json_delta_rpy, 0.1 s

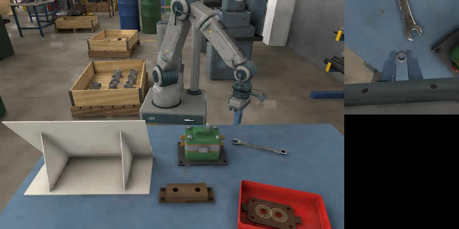R 344 342 88, 0 -1 -100, 85 -53 0, 16. Base. Camera 1234 164 635, -86 -10 -51, -11 99 -1

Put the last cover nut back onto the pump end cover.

{"arm": {"position": {"x": 10.5, "y": -12.2, "z": 8.4}, "rotation": {"roll": 0.0, "pitch": 0.0, "yaw": 11.5}, "grip": 0.00}}
